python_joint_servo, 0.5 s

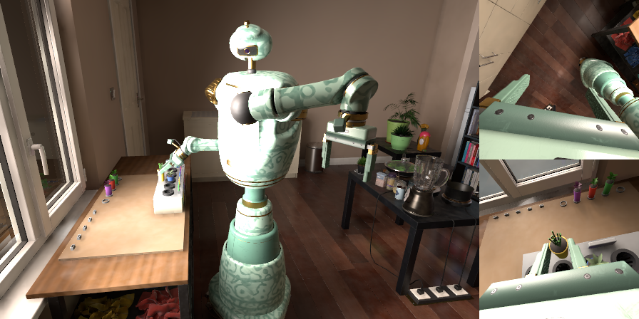R joints -32 -6 21 132 10 -55 29, 291 -400 199, 66 -39 -64, -50 -86 1, 34. L joints 98 11 73 110 33 130 10, 212 581 492, 0 0 -100, 0 -100 0, 110. Torso joints 422. Base. Camera 878 970 772, -59 -73 -33, -78 62 1
right.servo_j([-0.563, -0.112, 0.363, 2.305, 0.180, -0.960, 0.502])
right.gripper.move(0.034)
left.servo_j([1.709, 0.198, 1.276, 1.922, 0.584, 2.263, 0.175])
left.gripper.move(0.110)
torso.move(0.422)
base.move(0.000, 0.000, 0.000)

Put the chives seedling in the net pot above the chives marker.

right.servo_j([-0.692, -0.151, 0.290, 2.328, 0.057, -0.834, 0.543])
right.gripper.move(0.031)
